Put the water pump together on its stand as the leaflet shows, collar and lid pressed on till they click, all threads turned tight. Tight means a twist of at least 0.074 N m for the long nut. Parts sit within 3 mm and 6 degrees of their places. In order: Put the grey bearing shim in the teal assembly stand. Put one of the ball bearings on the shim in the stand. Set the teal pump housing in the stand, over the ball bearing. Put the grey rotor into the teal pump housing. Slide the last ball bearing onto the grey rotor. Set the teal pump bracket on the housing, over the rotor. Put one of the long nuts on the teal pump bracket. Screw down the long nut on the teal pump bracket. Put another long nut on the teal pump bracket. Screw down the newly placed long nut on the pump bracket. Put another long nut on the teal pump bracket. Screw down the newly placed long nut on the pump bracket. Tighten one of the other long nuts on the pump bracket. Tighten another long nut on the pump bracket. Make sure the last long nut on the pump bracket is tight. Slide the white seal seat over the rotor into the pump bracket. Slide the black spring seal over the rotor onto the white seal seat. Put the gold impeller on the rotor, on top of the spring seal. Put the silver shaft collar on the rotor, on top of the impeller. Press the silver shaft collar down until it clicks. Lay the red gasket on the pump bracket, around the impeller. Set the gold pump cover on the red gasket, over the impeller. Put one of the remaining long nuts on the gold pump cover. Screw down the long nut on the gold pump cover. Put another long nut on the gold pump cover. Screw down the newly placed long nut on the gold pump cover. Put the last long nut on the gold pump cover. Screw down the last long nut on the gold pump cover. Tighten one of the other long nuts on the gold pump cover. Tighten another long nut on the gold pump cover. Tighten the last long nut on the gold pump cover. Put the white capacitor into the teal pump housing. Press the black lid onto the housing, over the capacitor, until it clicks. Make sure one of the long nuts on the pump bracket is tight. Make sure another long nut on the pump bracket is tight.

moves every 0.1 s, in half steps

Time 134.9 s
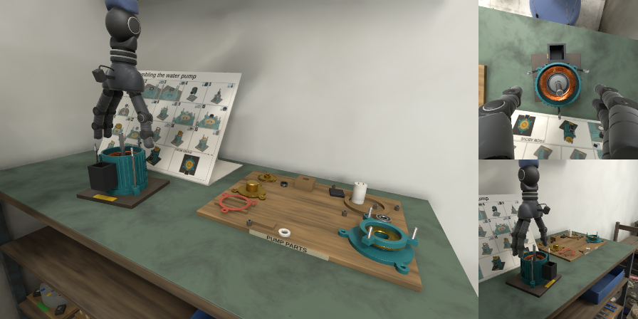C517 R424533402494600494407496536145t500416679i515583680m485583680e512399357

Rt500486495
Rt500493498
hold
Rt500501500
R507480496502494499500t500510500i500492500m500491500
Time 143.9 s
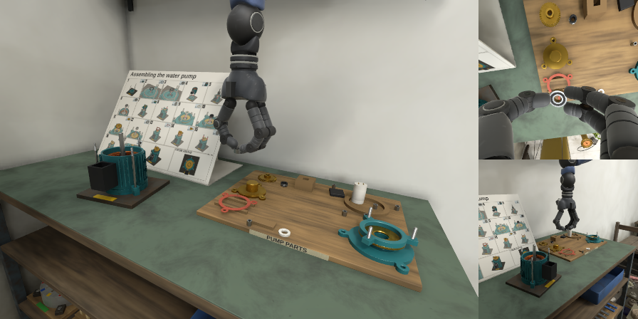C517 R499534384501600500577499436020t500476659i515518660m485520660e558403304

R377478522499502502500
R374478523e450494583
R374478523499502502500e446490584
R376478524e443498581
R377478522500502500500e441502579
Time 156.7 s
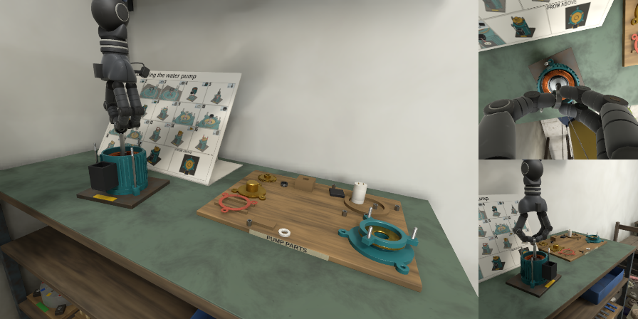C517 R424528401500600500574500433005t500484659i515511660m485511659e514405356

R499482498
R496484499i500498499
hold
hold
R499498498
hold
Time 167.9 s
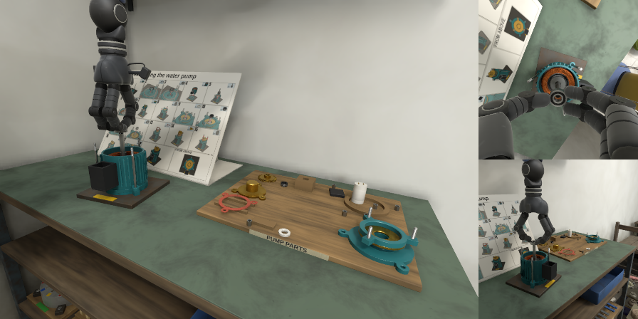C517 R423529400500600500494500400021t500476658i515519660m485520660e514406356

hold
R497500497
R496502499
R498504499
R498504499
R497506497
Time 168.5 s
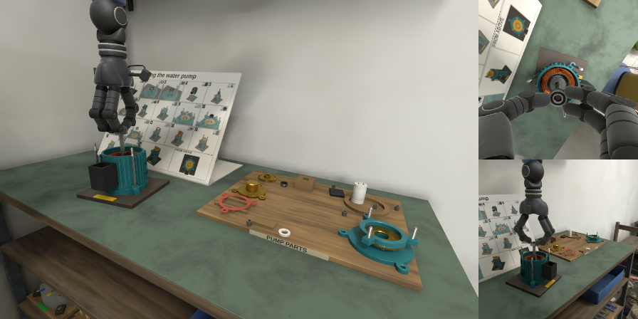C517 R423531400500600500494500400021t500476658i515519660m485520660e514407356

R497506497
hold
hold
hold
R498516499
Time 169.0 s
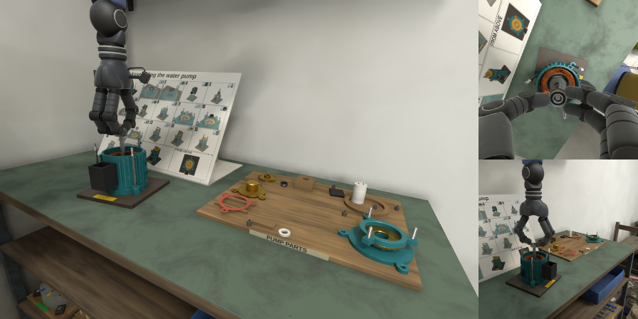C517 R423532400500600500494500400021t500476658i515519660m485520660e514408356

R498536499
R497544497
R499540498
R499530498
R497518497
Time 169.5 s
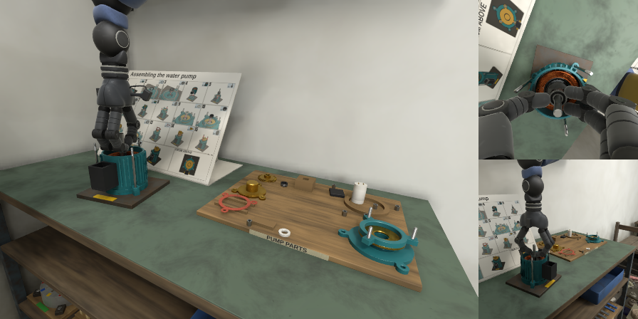C517 R423543399500600500494499400021t500476658i515519660m485520660e512415357

R497506497
hold
hold
hold
Rt500504499i500497499m500496499
Rt500500501i500499500m500499500
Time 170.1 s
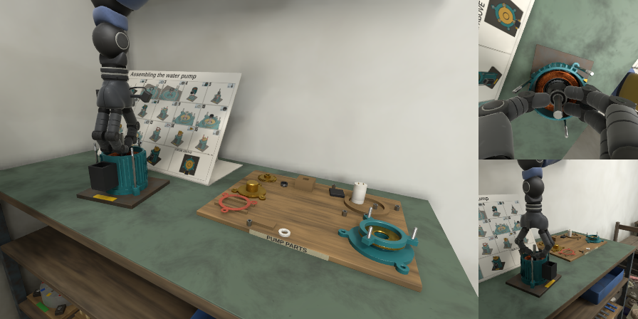C517 R423543399500600500494500400021t500476658i515519660m485520660e512415357

Rt500498500i500502500m500502500
Rt500497500i500503500m500503500
Rt500496500i500505500m500505500
R498498499t500495500i500506500m500506500
Rt500498500i500505500
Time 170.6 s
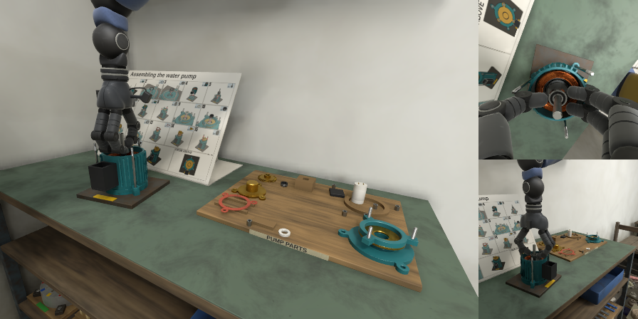C517 R423543399500600500494500400032t500471658i515525660m485525660e512416357

Rt500501500
hold
Rt500501500
R498482499
R498452499
R499434498e504456499
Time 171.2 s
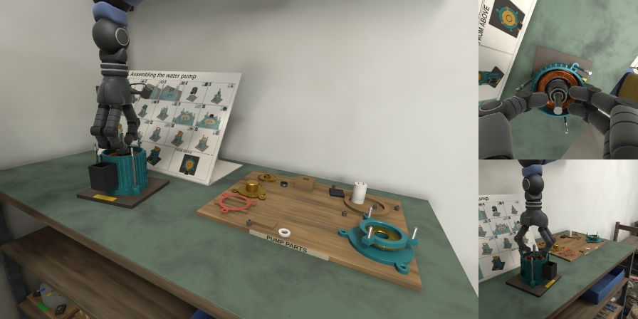C517 R424539400500600500494500400032t500472658i515527660m485527661e513413356

R497436497e504454501
R496452499e504474499
R497476497
hold
hold
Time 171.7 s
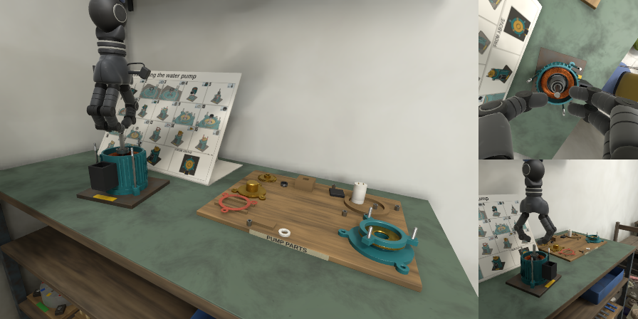C517 R423529399500600500494500400032t500472658i515527660m485527661e514406356

hold
Rt500498503i500502502m500502502
Rt500487512i500516512m500515512
Rt500463520i500539519m500539519
Rt500451516i500548515m500548515
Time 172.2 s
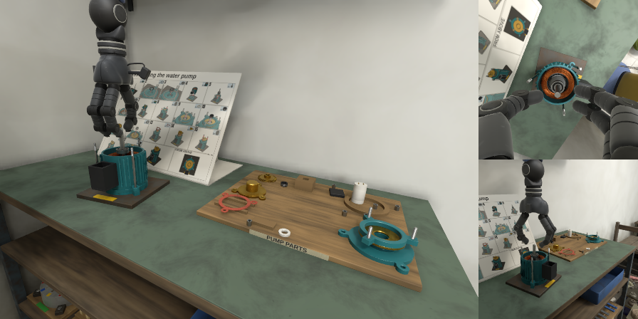C517 R423529399500600500494500400067t500455672i515545674m485545674e514406356

R498498499t500457505i500540505m500540505
Rt500474498
Rt500487497i500514498m500514498
hold
hold
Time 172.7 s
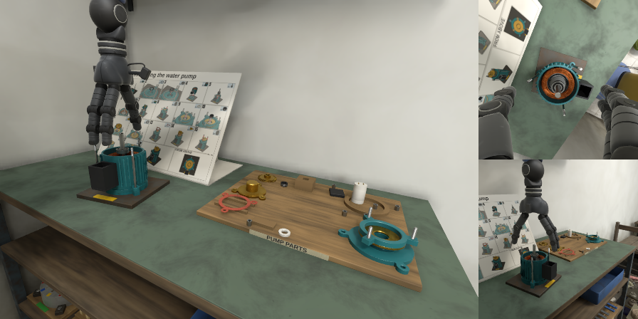C517 R423529399500600500494500400152t500409677i515590678m485590679e514406356

R524478490t500508500i500491500m500491500e517458486
R554462479t500512500i500488500m500488500e536436469
R587470465500498500500t500511499i500490499m500490499e567460443
R612492458t500508499i500490499m500491499e587486424
R624508453498498499500t500506500i500489500m500490500
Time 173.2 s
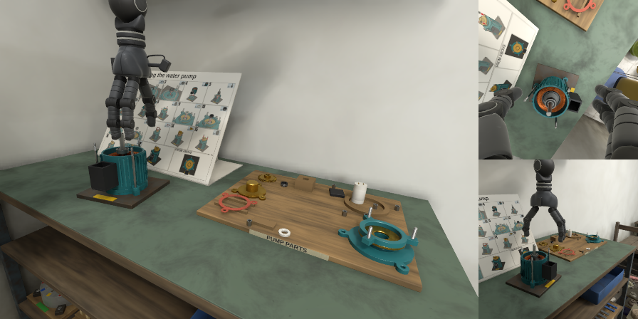C517 R441525393500600500495500400131t500423677i515576678m485576678e527397345

R624506455t500506500i500496500m500490500
R620512454498498499500t500506500i500495500m500496500
R621510457501496498500t500501500i500499500m500501500e577502402
R620512454t500499501i500495500m500497500
R619512456500498500500t500500499i500498500m500498500
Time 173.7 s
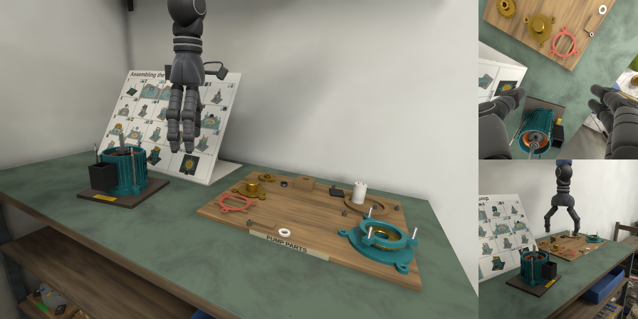C517 R475528381500600500497500400118t500428677i515568678m485569678e549397318

R620514454498498499500t500502500i500499500m500499500e563526392
R617514456t500503500m500499500e553524397
R617514457501498498500t500503500i500498500m500498500e547514399
R619512458t500508501i500494501m500494501e540506401
R619514456501498498500t500501500i500499500m500499500
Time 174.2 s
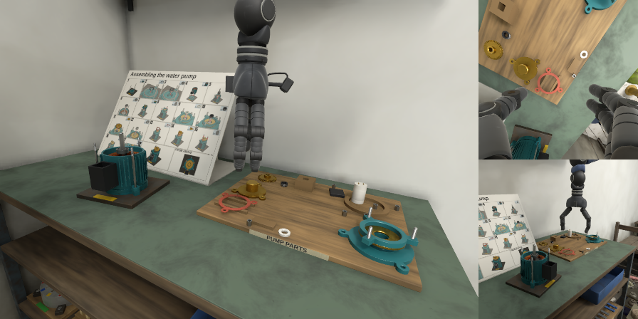C517 R508533370499600500499500400109t500433677i515565678m485565679e564401289

R620516454i500502500m500502500
R621516457501498498500m500503499
R621518457501496498500e517508422
R619518456
R619518456501498498500
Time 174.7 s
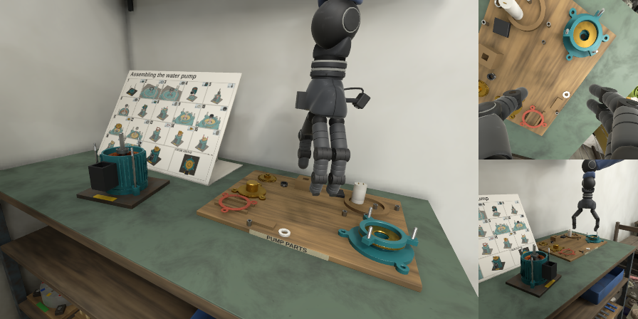C517 R542538358499600500502500400112t500432677i515566678m485566678e570404265

R620522454
R615524457499498498500e507510456
R594528465
R565530478501498498500
R531520486
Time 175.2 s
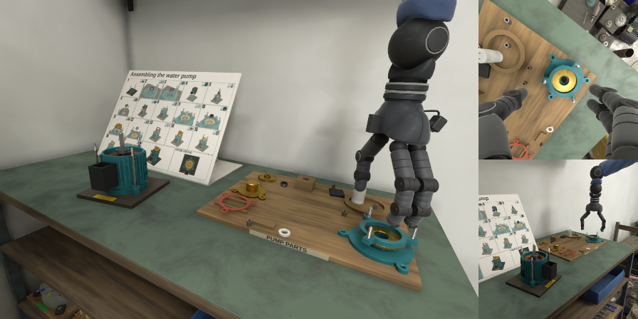C517 R570547348499600499504499400112t500432677i515566678m485567678e572407254

R508504494
hold
hold
hold
R496498499
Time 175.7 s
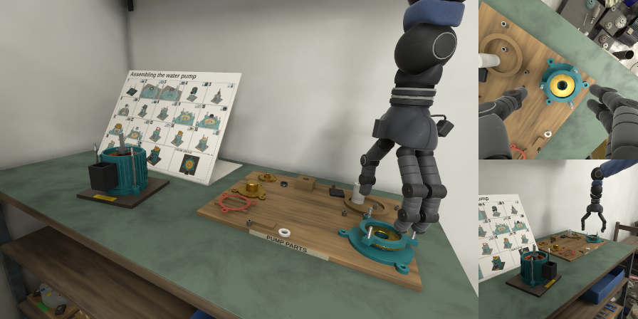C517 R571547347500600500504500400112t500432677i515566678m485567678e572407253

hold
R496498501
R496496501
hold
hold
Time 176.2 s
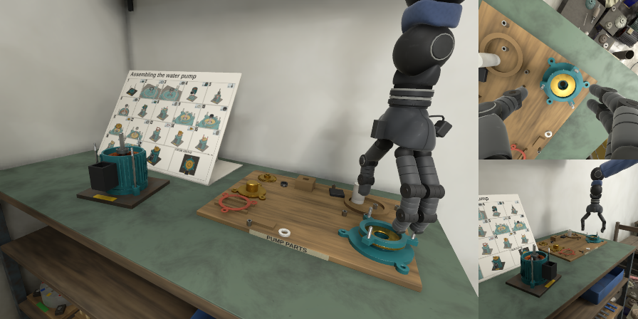C517 R571548348500600500504500400112t500432677i515566678m485567678e572407254

hold
R499518496
R502540494
R502548494
R499544498
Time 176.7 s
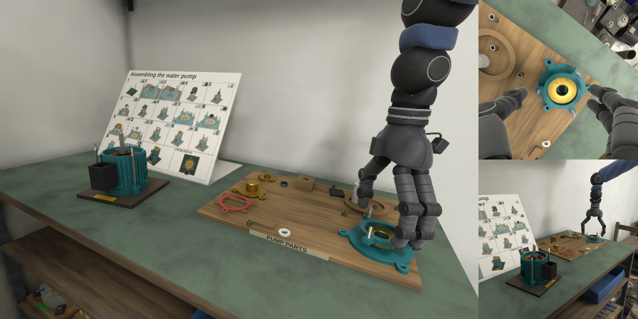C517 R571556347500600499504499400112t500432677i515566678m485567678e571409256

R496532499
R497518497
hold
hold
Rt500506500i500497500m500495500
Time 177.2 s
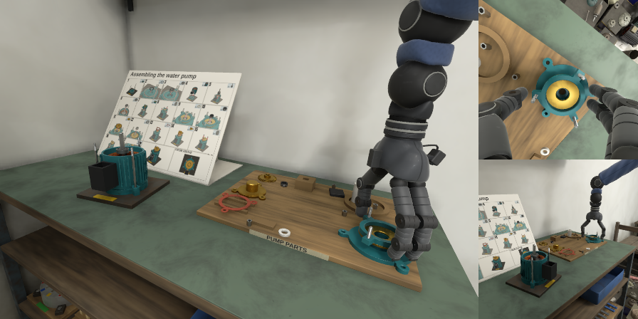C517 R571560347500600500504500400112t500432677i515566678m485566678e571411258

Rt500507500i500496500
R498498499m500494501
Rt500502500i500496500m500494501
Ri500496500m500495500
Rt500501500i500496500m500496500
Rt500502500i500496500m500496500
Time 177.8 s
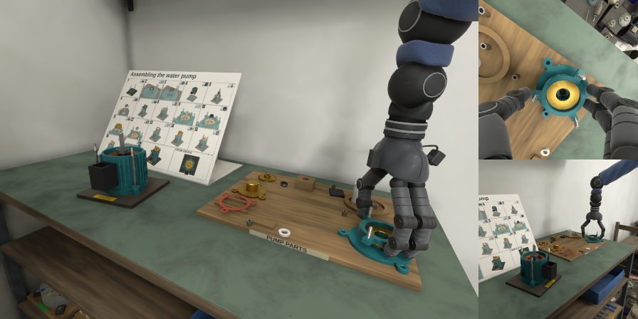C517 R571561347500600500504500400097t500439677i515559678m485557678e571411258

Rt500503500i500496500m500495500
Rt500504500i500496500
Rt500504500i500496500m500501500
Rt500503500i500496500
Rt500499500i500500499m500500499
Rt500506500i500494500m500493500
Rt500514499i500488499m500487499
Rt500521498i500483499m500483499
R496492499
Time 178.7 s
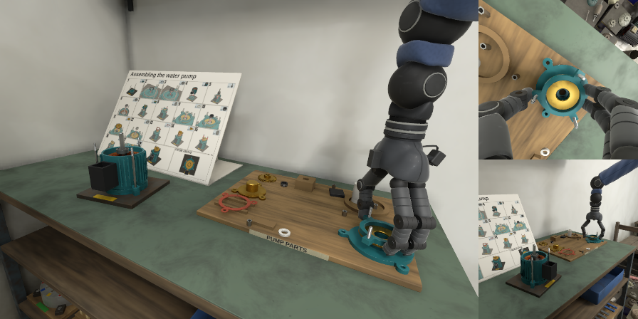C517 R571561347500600500504500400087t500444677i515554678m485554678e571411258

R496486499t500522498i500482499m500482499
R498478499
R498470499
R496464499
R496458499
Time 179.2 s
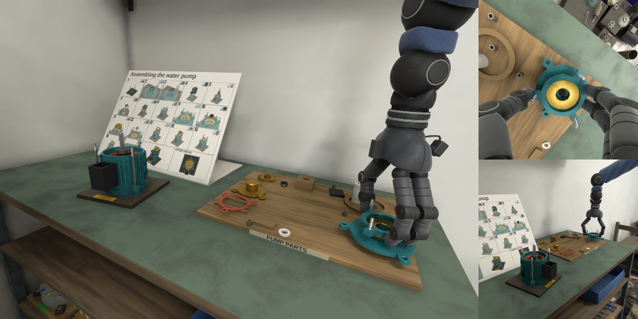C517 R571555347500600500504500400087t500444677i515553678m485553678e571410256

R499468498
R498484499
hold
hold
hold
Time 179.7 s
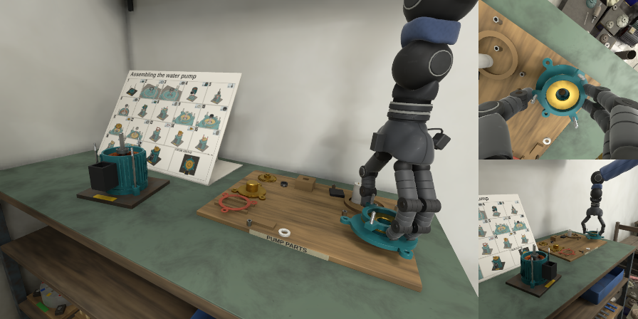C517 R571553347500600500504500400087t500444677i515553678m485553678e572409255

hold
R497490497
R499490496
hold
hold
hold
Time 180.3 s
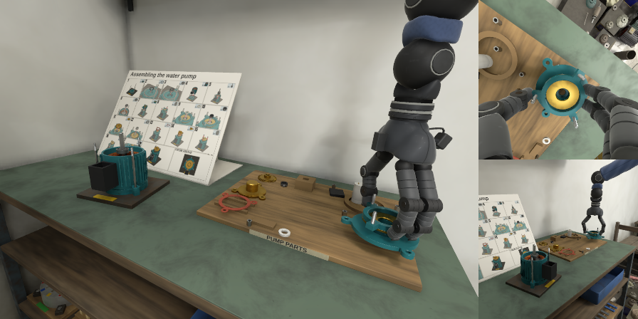C517 R571553347500600500504500400087t500444677i515553678m485553678e572409254

R470480510500496500500
R440466520500492500500
R409456532500488500500e498486535
R393454537500486500500
R384454541498484499500
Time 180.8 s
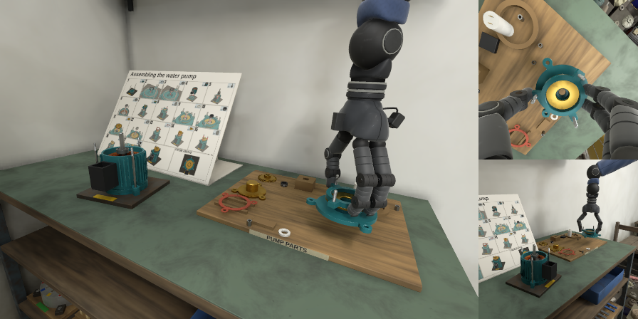C517 R552545354501600500514500401087t500444677i515553678m485553678e571407260

R382456540498484501500
R382458540499484502500e486488567
R382458540499484502500e485482573
R382458540500482500500e481486578
R382458540500482500500
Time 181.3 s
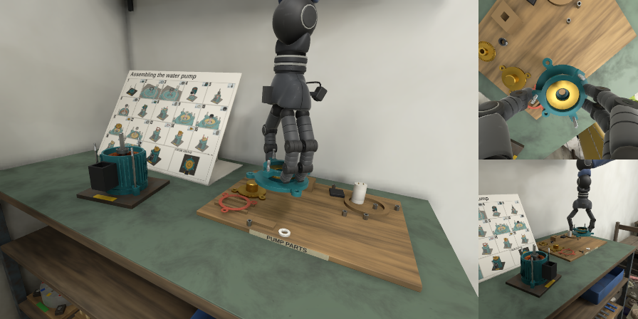C517 R520535365501600500529500404087t500444677i515553678m485553678e567403278

R381458542499484502500e473486586
R381460542498484501500e469482591
R381460542499484502500e462482593
R382462540500484500500e458486592
R382462540500484500500e454484593
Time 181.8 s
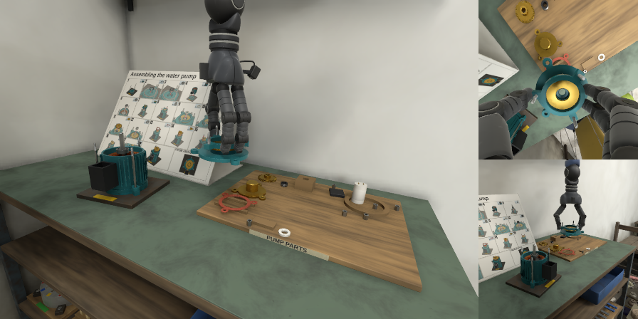C517 R488526377501600500543500410087t500444677i515553678m485553678e558398304

R380464538499484502500e445486594
R381460542499484502500e444484590
R382464540500482500500e435486593
R382462540500484500500e429484592
R379464541500484500500e426486589
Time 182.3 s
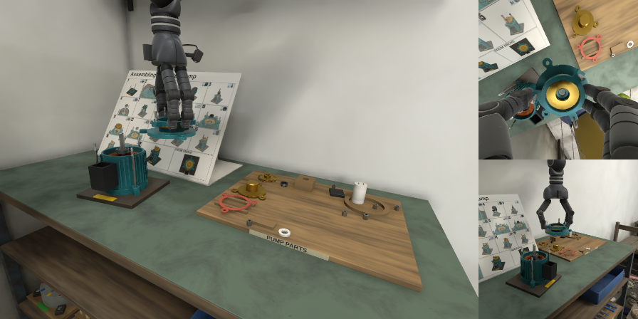C517 R460518388501600500555499417087t500444677i515553678m485553678e540394330

R379470541499484502500e423488584
R379474541499482502500e418488580
R384490539500484500500e417504578
R394508535500486500500e419514570
R419518526502488501500e435518552
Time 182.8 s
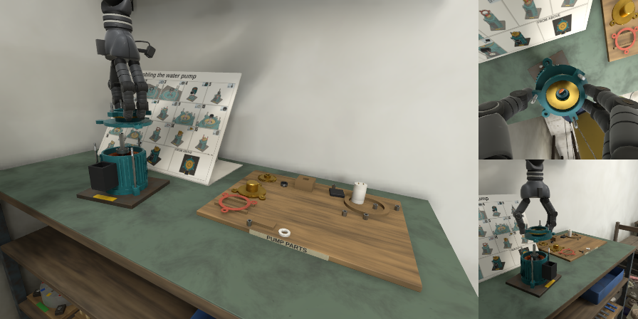C517 R426517400501600499568499427087t500444677i515553678m485553678e517392353

R450524512e460522530
R480514504502498501500e491516510
R496500499e502508501
Re505502497
hold
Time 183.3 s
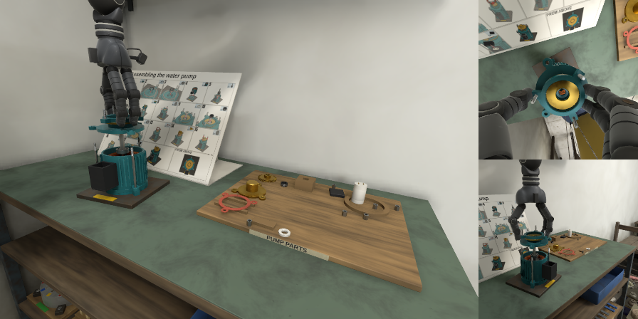C517 R422520401500600500570500428087t500444677i515553678m485553678e511395357

hold
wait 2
R498494499
R498494499
hold
hold
